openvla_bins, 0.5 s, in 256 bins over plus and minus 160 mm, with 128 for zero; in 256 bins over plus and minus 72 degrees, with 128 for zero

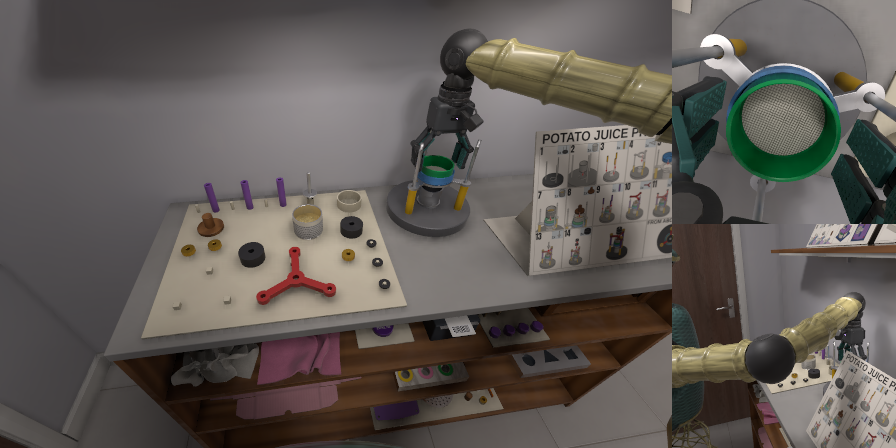R 245 -149 739, 0 76 65, -99 8 -9, 92. Base. Head -3 41. Camera 526, 0 -75 -66

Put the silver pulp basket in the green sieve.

124 82 86 128 128 128 210 128 128 128 128 128
